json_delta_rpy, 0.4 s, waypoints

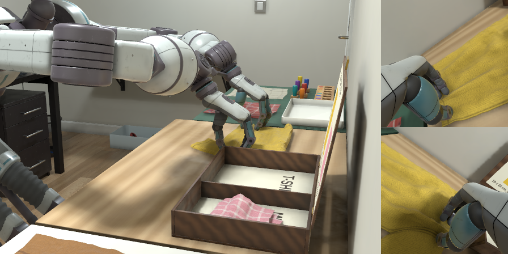R 736 40 21, 0 0 -100, 100 -1 0, 28, tips 21 33 153, 30 81 154, 6 81 154. L 742 312 22, 0 0 -100, -100 1 0, 26, tips 21 -33 154, 30 -79 155, 6 -79 154. Base. Camera 998 -1203 438, -29 92 -27, 95 30 0

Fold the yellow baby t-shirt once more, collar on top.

{"right": {"position": {"x": 7.4, "y": -0.2, "z": -4.3}, "rotation": {"roll": 0.0, "pitch": -0.1, "yaw": 0.0}, "grip": 0.12, "thumb": {"thumb_x": 0.5, "thumb_y": 8.1, "thumb_z": 0.1}, "index": {"index_x": -0.1, "index_y": -7.4, "index_z": 0.4}, "middle": {"middle_x": 0.0, "middle_y": -7.1, "middle_z": 0.4}}, "left": {"position": {"x": 7.6, "y": 0.8, "z": -3.9}, "grip": 0.09, "thumb": {"thumb_x": 0.2, "thumb_y": -8.5, "thumb_z": 0.1}, "index": {"index_x": 0.0, "index_y": 9.0, "index_z": 0.1}, "middle": {"middle_x": 0.0, "middle_y": 8.0, "middle_z": 0.0}}}
